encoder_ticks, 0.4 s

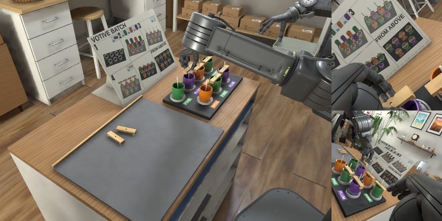R joints 82 72 -84 93 138 -52 -46, 520 -257 187, -3 44 -90, 59 73 34, 81, tips 13 -10 103, 18 89 104, 3 90 105, -11 90 102, -24 88 86. L joints 106 30 -118 94 63 -69 96, 608 149 121, 0 0 -100, -92 -39 0, 14, tips 12 -24 105, 20 -50 106, 5 -51 105, -8 -35 47, -18 -35 43. Torso joints 634. Base. Camera -129 807 662, 63 -46 -62, -59 -81 1
2982,2862,1089,3111,3624,1458,1527,81,13,-10,103,18,89,104,3,90,105,-11,90,102,-24,88,86,3249,2390,704,3115,2766,1267,3139,14,12,-24,105,20,-50,106,5,-51,105,-8,-35,47,-18,-35,43,634,0,0,2048

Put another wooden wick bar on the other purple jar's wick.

2982,2862,1089,3111,3624,1458,1527,81,13,-10,103,18,89,104,3,90,105,-11,90,102,-24,88,86,3209,2384,695,3109,2726,1284,3168,0,14,-35,102,19,-44,104,5,-46,103,-8,-35,48,-18,-35,43,634,0,0,2048
